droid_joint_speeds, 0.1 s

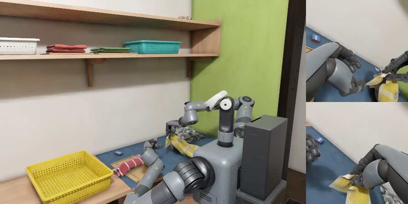R joints 124 92 -104 128 -115 58 -107, 530 -161 165, 35 -1 -94, 94 0 35, 0, tips 16 38 124, 24 51 125, 6 52 126, -13 47 121. L joints 29 49 -44 131 15 -33 123, 518 -50 134, 7 -97 -22, -100 -7 -2, 30, tips 17 -24 123, 26 -70 124, 6 -70 125, -15 -70 121. Torso joints 467. Base. Camera -389 834 663, 72 -67 -20, -69 -73 -2

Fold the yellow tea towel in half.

[-0.01, -0.02, 0.00, 0.00, -0.01, 0.00, 0.01, 1.00, 0.000, 0.000, 0.000, 0.000, 0.000, 0.000, 0.000, 0.000, 0.000, 0.000, 0.000, 0.000, -0.07, -0.60, -0.22, -0.31, -0.56, -0.09, 0.19, 0.69, 0.000, 0.000, 0.000, 0.000, 0.000, 0.000, 0.000, 0.000, 0.000, 0.000, 0.000, 0.000, 0.003, 0.000, 0.000, 0.00]
